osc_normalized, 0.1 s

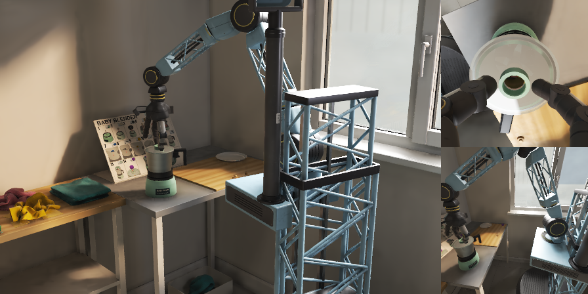R 600 292 222, 0 0 -100, 98 -17 0, 43, tips 0 -34 176, 30 118 162, 0 32 178, -30 117 163. Base. Camera -1301 1128 776, 83 -49 -27, -51 -86 0

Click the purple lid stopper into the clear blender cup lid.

[0.000, 0.000, 0.000, 0.000, 0.000, 0.000, 0.43, 0.000, 0.000, 0.000, 0.000, 0.006, -0.007, 0.000, 0.000, 0.000, 0.000, 0.002, -0.006, 0.000, 0.000, 0.000]
